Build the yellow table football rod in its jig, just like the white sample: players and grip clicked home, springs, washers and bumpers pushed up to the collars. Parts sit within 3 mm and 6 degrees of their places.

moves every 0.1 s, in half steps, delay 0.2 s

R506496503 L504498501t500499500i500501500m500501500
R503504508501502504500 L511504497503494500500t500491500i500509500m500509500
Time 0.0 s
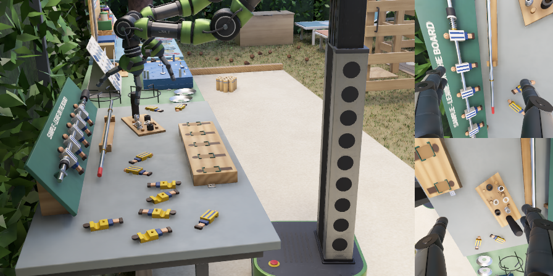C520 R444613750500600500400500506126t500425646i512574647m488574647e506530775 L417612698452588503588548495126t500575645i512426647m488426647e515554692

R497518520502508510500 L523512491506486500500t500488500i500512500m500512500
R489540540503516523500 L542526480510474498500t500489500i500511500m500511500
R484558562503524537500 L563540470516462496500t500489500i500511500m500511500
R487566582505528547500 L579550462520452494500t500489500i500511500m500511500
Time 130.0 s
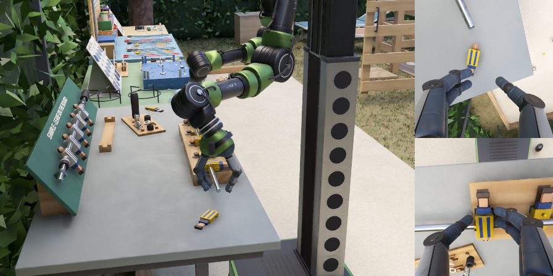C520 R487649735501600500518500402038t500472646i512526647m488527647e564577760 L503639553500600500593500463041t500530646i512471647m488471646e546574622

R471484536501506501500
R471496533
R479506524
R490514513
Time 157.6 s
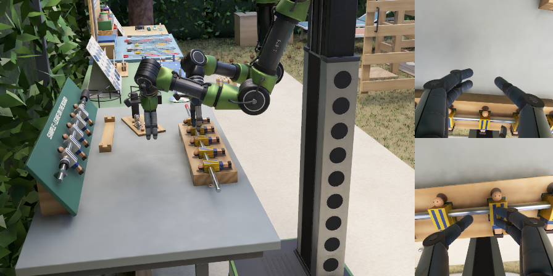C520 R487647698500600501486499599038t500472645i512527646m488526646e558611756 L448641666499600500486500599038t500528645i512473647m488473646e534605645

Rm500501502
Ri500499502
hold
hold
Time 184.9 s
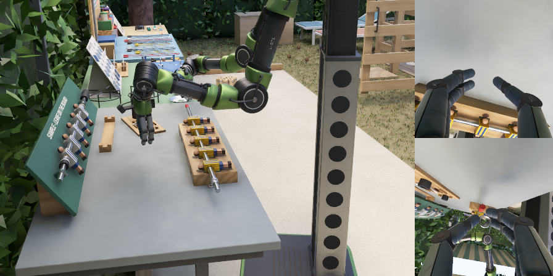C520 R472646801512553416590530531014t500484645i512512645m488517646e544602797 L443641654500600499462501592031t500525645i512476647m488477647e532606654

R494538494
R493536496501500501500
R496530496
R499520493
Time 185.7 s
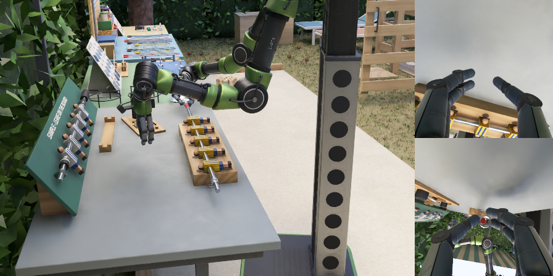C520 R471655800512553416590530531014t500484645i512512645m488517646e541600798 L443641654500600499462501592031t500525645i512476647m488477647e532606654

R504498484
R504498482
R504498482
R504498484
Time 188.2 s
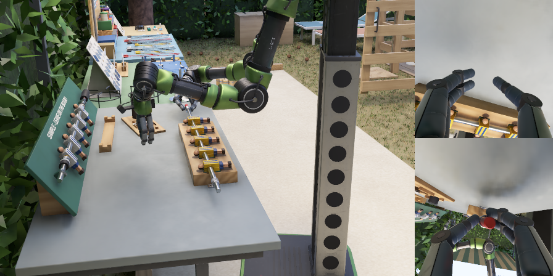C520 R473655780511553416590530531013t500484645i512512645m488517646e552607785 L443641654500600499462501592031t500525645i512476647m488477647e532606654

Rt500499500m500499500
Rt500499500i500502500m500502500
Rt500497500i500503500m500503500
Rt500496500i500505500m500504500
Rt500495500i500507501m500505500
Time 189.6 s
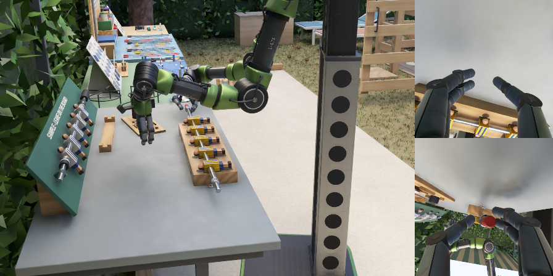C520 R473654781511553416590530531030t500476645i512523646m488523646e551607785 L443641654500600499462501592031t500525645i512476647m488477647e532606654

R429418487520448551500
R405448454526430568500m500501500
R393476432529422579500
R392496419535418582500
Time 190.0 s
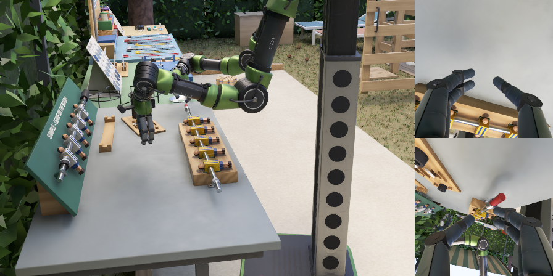C520 R468642784515560422581539545034t500474645i512525647m488525647e545604788 L443641654500600499462501592031t500525645i512476647m488477647e532606654

R394506416540418582500
R402512418549420579500
R409514422557422573500
R417516430566422567500
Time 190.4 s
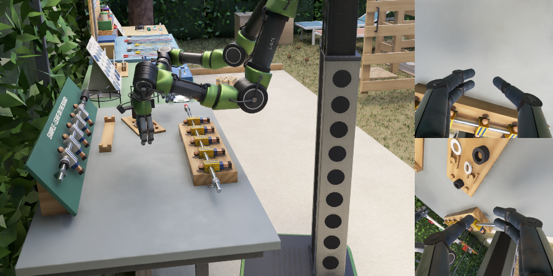C520 R451640773515580442532552579034t500474645i512525647m488525647e528597788 L443641654500600499462501592031t500525645i512476647m488477647e532606654

R427516437571422561500
R441522451566426550500
R461534465553438535500
R479538479537456519500
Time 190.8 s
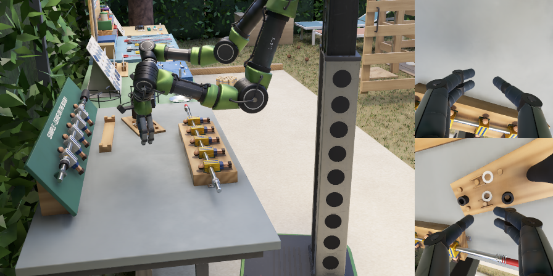C520 R436644763499597476478524595034t500474645i512525647m488525647e518592779 L443641654500600499462501592031t500525645i512476647m488477647e533607654

R493538490520474508500
R499528499
R501516501
hold
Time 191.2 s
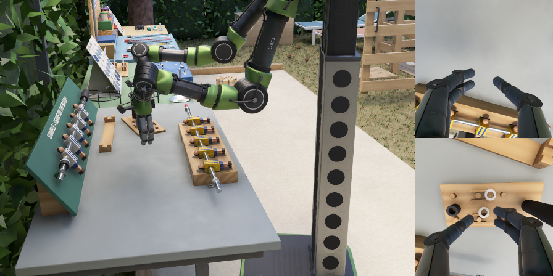C520 R431649758488599498451496587034t500474645i512525647m488525647e515590772 L443641654500600499462501592031t500525645i512476647m488477647e533607654

hold
hold
hold
R503514500501500501500
R504528501
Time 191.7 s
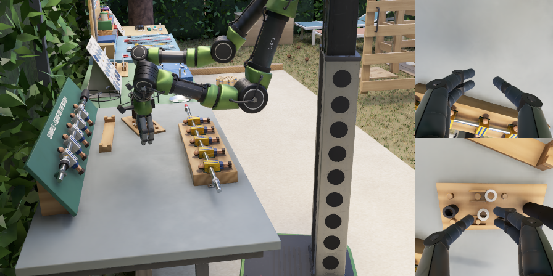C520 R431652759488599499449495586034t500474645i512525647m488525647e515590771 L443641654500600499462501592031t500525645i512476647m488477647e533607654

R504540501
R504540501
R503534500
R503528500
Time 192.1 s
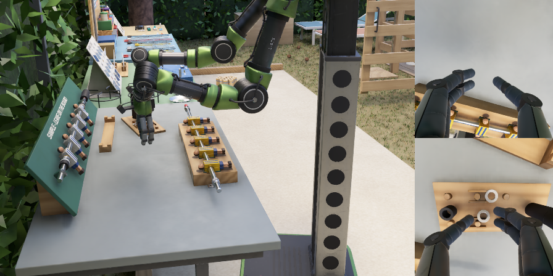C520 R431655759488599499449494586034t500474645i512525647m488525647e515590771 L443641654500600499462501592031t500525645i512476647m488477647e533607654

R503518500
hold
hold
Rt500500501
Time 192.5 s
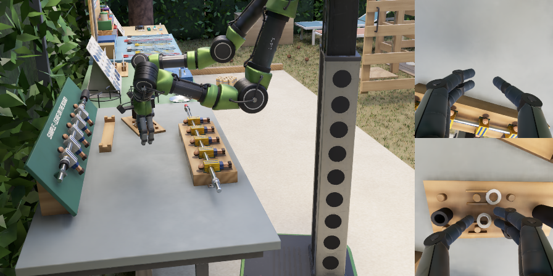C520 R431660759487599499449494586034t500474645i512525647m488525647e514590771 L443641654500600499462501592031t500525645i512476647m488477647e533607654

hold
hold
R501504501
hold
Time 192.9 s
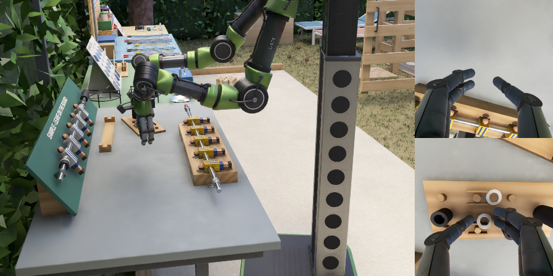C520 R431660758487599499449494586034t500474645i512525647m488525647e514589771 L443641654500600499462501592031t500525645i512476647m488477647e533606654

R501506501
hold
hold
Rt500504500i500496500m500496500
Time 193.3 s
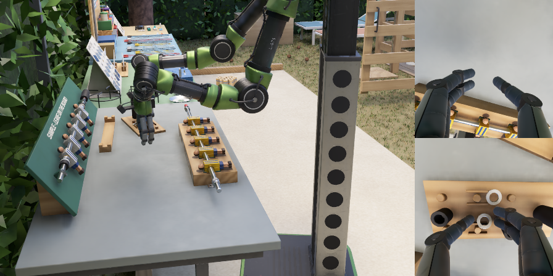C520 R431660758488599499449494586034t500474646i512525647m488525647e514589771 L443641654500600499462501592031t500525645i512476647m488477647e532606654

Rt500505500i500495500m500495500
Ri500495500m500495500
Rt500505500i500495500m500495500
Rt500502500i500499500m500499500
Rt500505499i500497499m500497499
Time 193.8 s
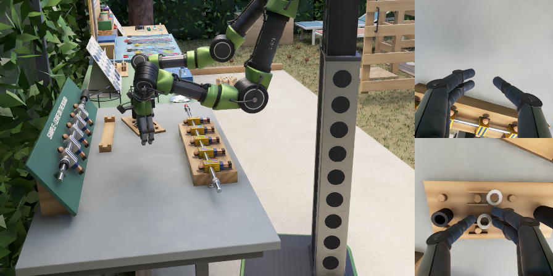C520 R431660758488599499449495586028t500476645i512522647m488521647e514589771 L443641654500600499462501592031t500525645i512476647m488477647e532606654

R503502503t500507498i500495499m500495499
R503490503
R503476503i500497499m500495499
R503464500i500498499m500493498
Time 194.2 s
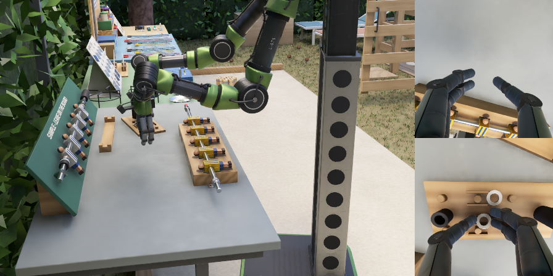C520 R431661758488599499449495586021t500480645i512517646m488519646e514589771 L443641654500600499462501592031t500525645i512476647m488477647e532606654

R503464500t500504499
R503472500
hold
hold
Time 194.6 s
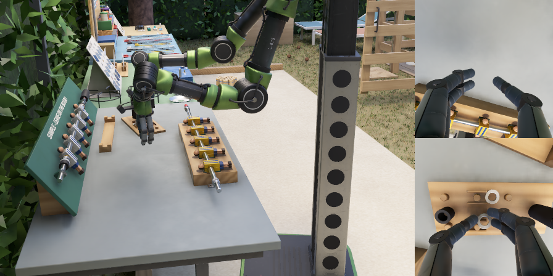C520 R431657759487599499449494586018t500482645i512514645m488519647e515590771 L443641654500600499462501592031t500525645i512476647m488477647e532607654

hold
hold
hold
R514490508491514494500
R527480521480528486500
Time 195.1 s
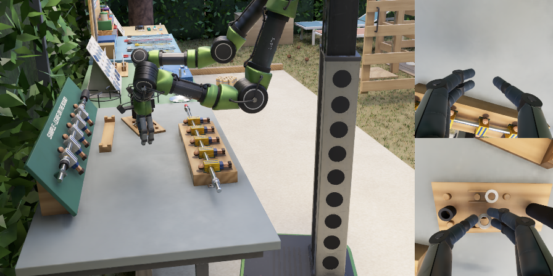C520 R431655759487599499449494586018t500482645i512514645m488519647e515590771 L443641654500600499462501592031t500525645i512476647m488477647e532607654

R544468541464548474500
R557460559452564464500
R563458576443574455500
R565462588441578448500
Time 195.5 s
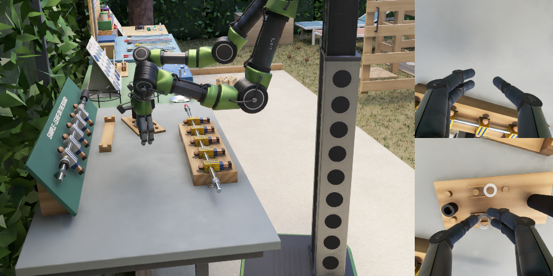C520 R434653761493599492460504591018t500482645i512514645m488519647e517591774 L443641654500600500462501592031t500525645i512476647m488477647e533607654

R566474598443578444500
R566486607446578438500
R568498614451578435500
R572506618457578433500
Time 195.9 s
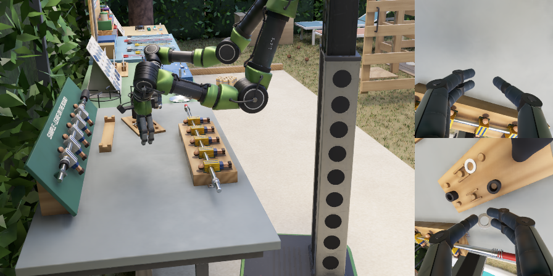C520 R444647773509592462504538593018t500482645i512514645m488519647e522594785 L443641654500600499462501592031t500525645i512476647m488477647e533607654

R576514619462578430500
R582522611467578428500
R589534584470574428500
R590544551472566437500
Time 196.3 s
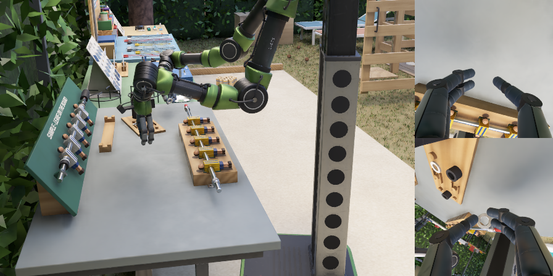C520 R455647791517574435556547568018t500482645i512514645m488519647e528594796 L443641654500600499462501592031t500525645i512476647m488477647e532607654

R575540509478546454500
R552528478486528472500
R529514464
R514506466
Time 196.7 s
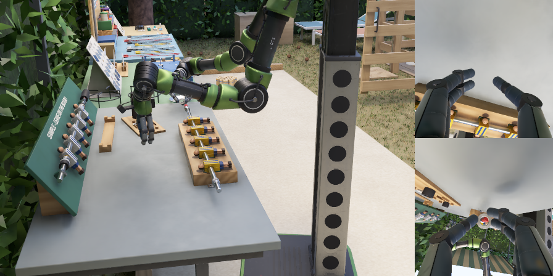C520 R468653801513556418589529534018t500482645i512514645m488519647e539599799 L443641654500600499462501592031t500525645i512476647m488477647e532607654

R505502477500502497500m500492497
R504500487
hold
hold
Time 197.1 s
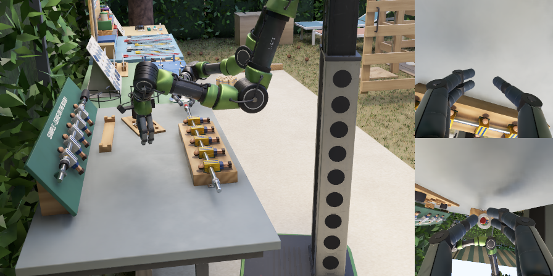C520 R471654796512553416593524528018t500482645i512514645m488519647e544602795 L443641654500600499462501592031t500525645i512476647m488477647e532606654

hold
R500498494499500501500
R500498492
R501498487
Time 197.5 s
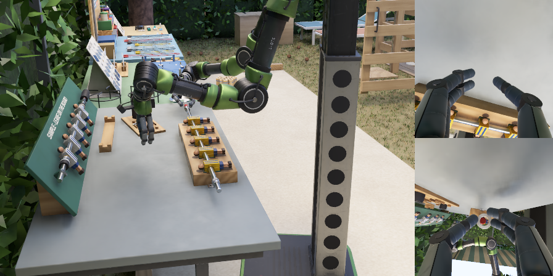C520 R471654795512553416593524528018t500481645i512514645m488518646e545603794 L443641654500600499462501592031t500525645i512476647m488477647e532606654

R503500486
R504500484
R504500484
R504498484
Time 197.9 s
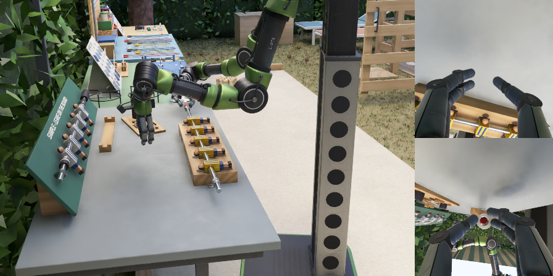C520 R471654794511553416593525528018t500481645i512514645m488518646e545603793 L443641654500600499462501592031t500525645i512476647m488477647e532606654

R503498486
hold
hold
hold
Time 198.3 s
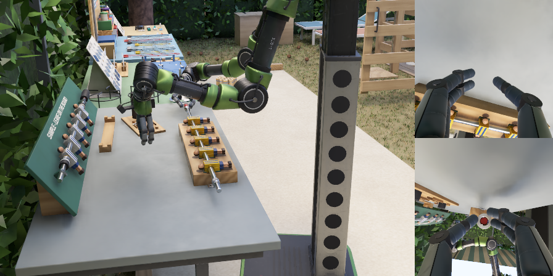C520 R472654791511553416593524528018t500481645i512514645m488518646e546604792 L443641654500600499462501592031t500525645i512476647m488477647e532606654

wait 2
R503498491
R504498484
R507498470
R508498457
R508498455
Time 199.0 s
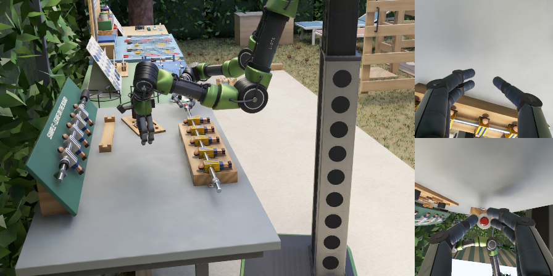C520 R472654790511553416593524528018t500481645i512514645m488518646e547604791 L443641654500600499462501592031t500525645i512476647m488477647e532606654

R508498460
hold
R504500487
hold
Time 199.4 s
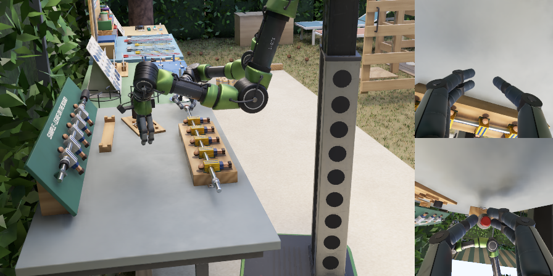C520 R473654784511553416593524528018t500481645i512514645m488518646e550606787 L443641654500600499462501592031t500525645i512476647m488477647e532606654

hold
R501498499
hold
hold
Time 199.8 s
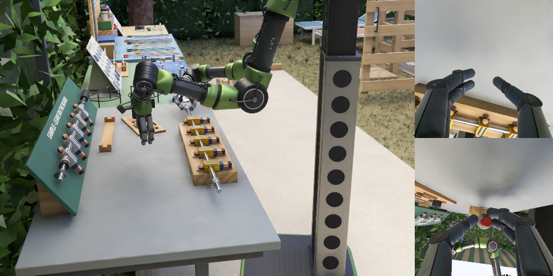C520 R473655782511553416593524528018t500481645i512514645m488518646e551607786 L443641654500600499462501592031t500525645i512476647m488477647e532606654

hold
Rt500502499m500495498
Rt500501500m500499500
Rt500499500i500501500m500501500
Rt500498500i500503500m500503500
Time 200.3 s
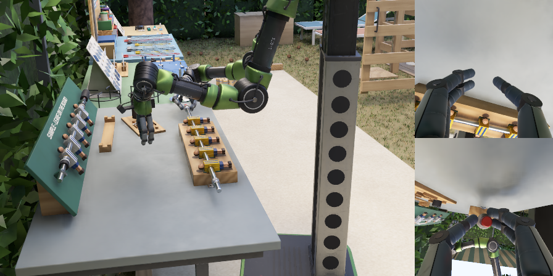C520 R473654782511553416593524528018t500481645i512514645m488518646e551607786 L443641654500600499462501592031t500525645i512476647m488477647e532606654

Rt500496500i500505500m500504500
Rt500495500i500507501m500504500
Ri500507501
Ri500506501m500502500
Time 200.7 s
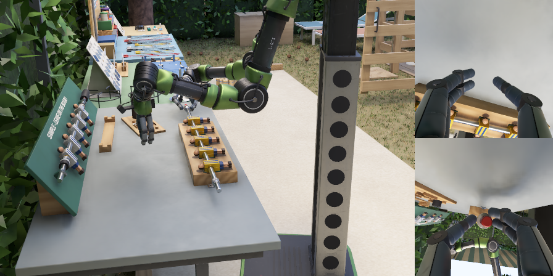C520 R473654782511553416593524528025t500478645i512517645m488522647e551607786 L443641654500600499462501592031t500525645i512476647m488477647e532606654

R501494504t500499500i500504501
R499482516i500503501m500501500
R496460527501500504500t500499501
R486428534503498514500
